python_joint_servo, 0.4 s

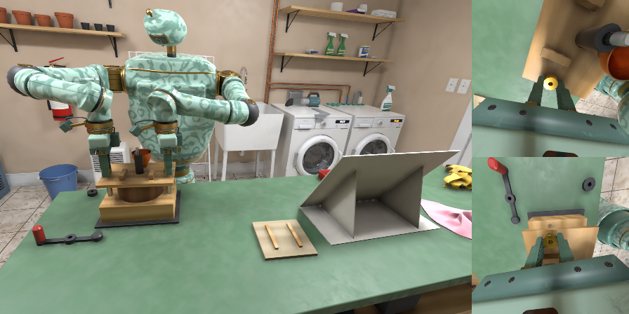R joints 102 38 -96 100 -120 104 109, 496 -171 155, 0 -1 -100, -98 -18 1, 27. L joints 86 9 -74 84 122 -128 -142, 494 7 155, 0 1 -100, -98 -18 0, 25. Torso joints 311. Base. Camera 1196 80 493, -90 18 -39, 17 98 6
right.servo_j([1.780, 0.657, -1.682, 1.742, -2.100, 1.814, 1.902])
right.gripper.move(0.027)
left.servo_j([1.494, 0.164, -1.295, 1.472, 2.126, -2.242, -2.476])
left.gripper.move(0.025)
torso.move(0.311)
base.move(0.000, 0.000, 0.000)

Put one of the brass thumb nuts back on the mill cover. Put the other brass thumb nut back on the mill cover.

right.servo_j([1.784, 0.652, -1.680, 1.736, -2.098, 1.820, 1.903])
right.gripper.move(0.040)
left.servo_j([1.493, 0.161, -1.288, 1.471, 2.121, -2.238, -2.485])
left.gripper.move(0.040)
